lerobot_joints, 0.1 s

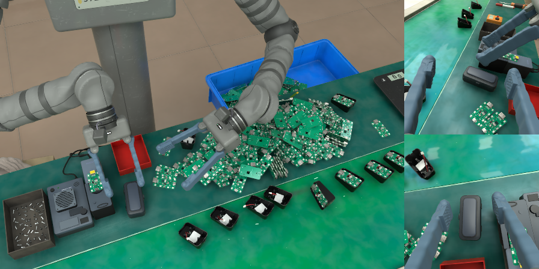R joints 39 28 -66 128 55 -119 -74, 479 -52 109, 61 10 -79, 14 -99 -2, 61. L joints 10 41 -25 115 -103 54 -67, 475 73 143, 31 -89 -33, -95 -32 -3, 105. Camera 940 1 940, -55 16 -82, 24 97 3
{"right_j1.pos": 39.2, "right_j2.pos": 28.4, "right_j3.pos": -65.9, "right_j4.pos": 128.1, "right_j5.pos": 55.1, "right_j6.pos": -118.9, "right_j7.pos": -73.7, "right_grip.pos": 49, "left_j1.pos": 10.0, "left_j2.pos": 40.8, "left_j3.pos": -25.3, "left_j4.pos": 114.9, "left_j5.pos": -103.5, "left_j6.pos": 54.4, "left_j7.pos": -67.5, "left_grip.pos": 85}

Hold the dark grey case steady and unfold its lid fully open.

{"right_j1.pos": 39.5, "right_j2.pos": 18.6, "right_j3.pos": -63.5, "right_j4.pos": 120.8, "right_j5.pos": 70.4, "right_j6.pos": -143.3, "right_j7.pos": -59.4, "right_grip.pos": 49, "left_j1.pos": 18.3, "left_j2.pos": 37.3, "left_j3.pos": -33.6, "left_j4.pos": 108.4, "left_j5.pos": -104.4, "left_j6.pos": 60.7, "left_j7.pos": -72.3, "left_grip.pos": 85}
